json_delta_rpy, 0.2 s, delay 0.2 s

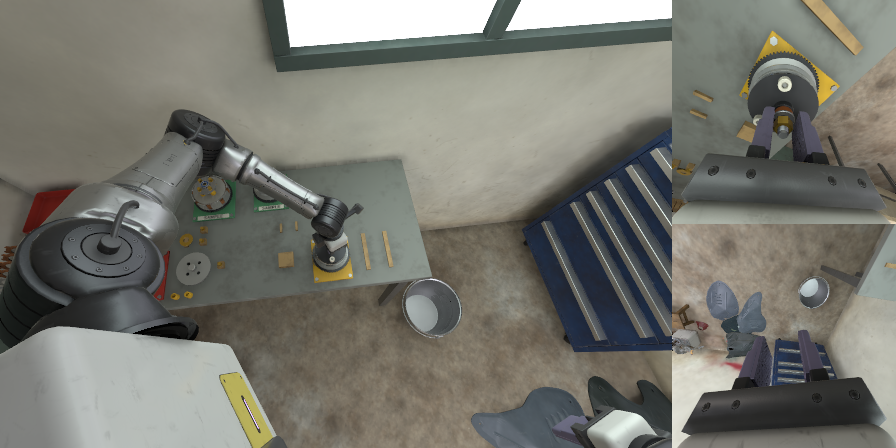R 400 -230 429, 0 0 -100, 16 99 1, 35. L 359 303 114, 0 0 -100, -8 -100 0, 25. Base. Head 54 65. Camera 195 49 899, 25 34 -91, 81 -58 0

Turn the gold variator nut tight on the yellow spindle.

{"left": {"position": {"x": -0.3, "y": 0.4, "z": 0.1}, "rotation": {"roll": 0.0, "pitch": 0.0, "yaw": 23.2}}}
